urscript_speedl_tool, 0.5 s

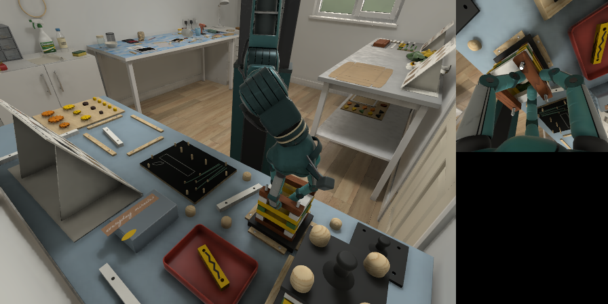R 134 377 364, 0 100 0, -99 0 16, 25, tips 0 -20 151, 20 12 152, -17 10 151. Base. Camera 501, 2 58 81, 100 -3 0

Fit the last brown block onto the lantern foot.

speedl(in_tool([0.000, 0.000, 0.000, 0.00, 0.00, 0.00]), a=5)
rq_move(189)
set_thumb([0.000, -0.016, 0.003])
set_index([0.016, 0.010, 0.004])
set_middle([-0.017, 0.009, 0.003])
set_base([0.000, 0.000, 0.000])
